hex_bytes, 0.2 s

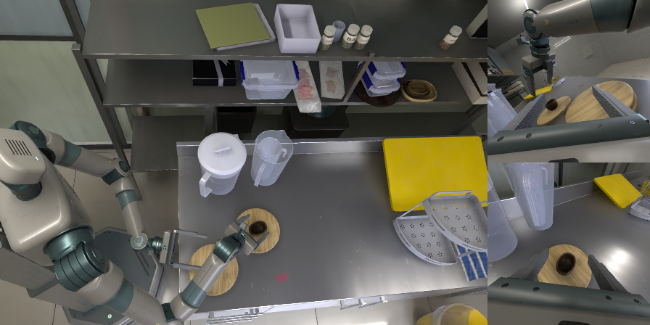R 204 1374 449, 53 63 56, 73 0 -69, 99. L -19 1417 343, 99 -3 -14, -11 42 -90, 118. Camera 1523, 9 87 48, 99 -11 0

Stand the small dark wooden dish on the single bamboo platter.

80D7FA7DA80080080039E800800800800800800136
